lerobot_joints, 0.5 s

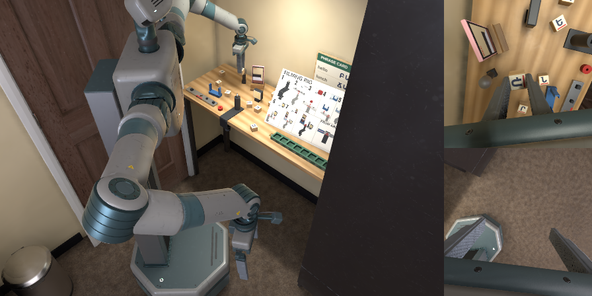R joints 2 109 -30 132 81 -54 56, 357 -505 285, 7 -2 -100, -26 -96 0, 128. L joints 38 91 -70 85 94 -57 -31, 375 740 155, 0 1 -100, -40 -92 -1, 31. Torso joints 890. Base. Camera 316 -1027 1249, -3 71 -70, 100 0 -4
{"right_j1.pos": 1.8, "right_j2.pos": 108.7, "right_j3.pos": -29.8, "right_j4.pos": 132.4, "right_j5.pos": 81.3, "right_j6.pos": -54.3, "right_j7.pos": 56.2, "right_grip.pos": 100, "left_j1.pos": 37.6, "left_j2.pos": 91.0, "left_j3.pos": -70.5, "left_j4.pos": 84.8, "left_j5.pos": 93.7, "left_j6.pos": -56.9, "left_j7.pos": -30.6, "left_grip.pos": 24, "t1.pos": 890.4, "forward.pos": 0.0, "left.pos": 0.0, "turn_left.pos": 0.0}

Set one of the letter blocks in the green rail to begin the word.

{"right_j1.pos": 1.9, "right_j2.pos": 108.8, "right_j3.pos": -29.9, "right_j4.pos": 132.4, "right_j5.pos": 81.4, "right_j6.pos": -54.2, "right_j7.pos": 56.1, "right_grip.pos": 100, "left_j1.pos": 40.1, "left_j2.pos": 84.3, "left_j3.pos": -66.8, "left_j4.pos": 105.9, "left_j5.pos": 77.5, "left_j6.pos": -65.7, "left_j7.pos": -8.1, "left_grip.pos": 16, "t1.pos": 890.4, "forward.pos": 0.0, "left.pos": 0.0, "turn_left.pos": 0.0}
